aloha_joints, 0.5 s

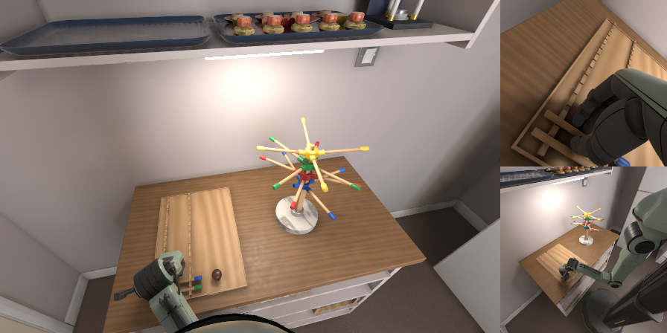R joints -32 -5 125 -14 -95 27, 433 191 29, -16 0 -99, 99 2 -16, 13, tips 19 40 148, 31 72 149, 8 72 149, -14 49 79. Torso joints 696. Base. Head -11 43. Camera 111 -16 821, 72 -14 -68, -19 -98 0
[-0.563, -0.092, 2.173, -0.243, -1.651, 0.476, 0.11, 0.019, 0.040, 0.148, 0.031, 0.072, 0.149, 0.008, 0.072, 0.149, -0.014, 0.049, 0.079, 0.696, 0.000, 0.000, 0.000, -0.191, 0.752]

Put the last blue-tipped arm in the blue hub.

[-0.563, -0.094, 2.170, -0.243, -1.647, 0.477, 0.09, 0.019, 0.040, 0.148, 0.031, 0.069, 0.149, 0.008, 0.068, 0.149, -0.014, 0.049, 0.079, 0.695, 0.000, 0.000, 0.000, -0.191, 0.752]
